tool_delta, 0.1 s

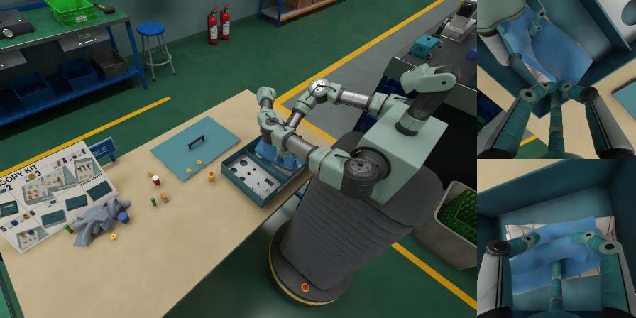R 318 1001 883, 30 86 42, 7 42 -91, 60, tips 0 -38 147, 33 19 147, -32 19 147. L 217 932 967, 19 98 -9, -86 12 -49, 0, tips 0 10 148, 6 -5 148, -5 -3 148. Base. Camera 1062, 4 77 64, 100 -5 0

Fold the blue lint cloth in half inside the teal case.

R503499501500500500500t500500500i500500500m500500500 L500500500500500500505t500484492i483511488m517510488
